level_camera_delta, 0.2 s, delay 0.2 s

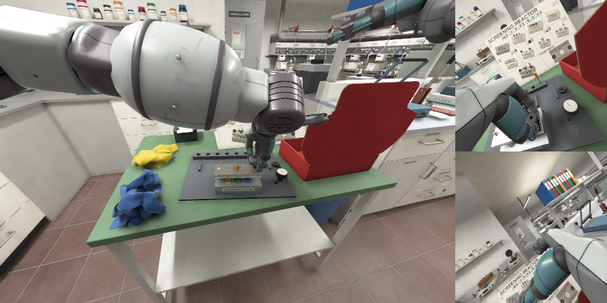R 267 -48 444, -71 26 66, 61 -24 75, 119, tips 21 -14 152, 30 130 154, 6 130 155. L 97 297 398, 3 100 2, 21 1 -98, 20, tips 21 -37 153, 34 -77 155, 9 -77 154. Camera 405, 0 54 84, 100 0 0

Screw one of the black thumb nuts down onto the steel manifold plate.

R500500500 L500500500500500500511t500506500i500493500m500493500
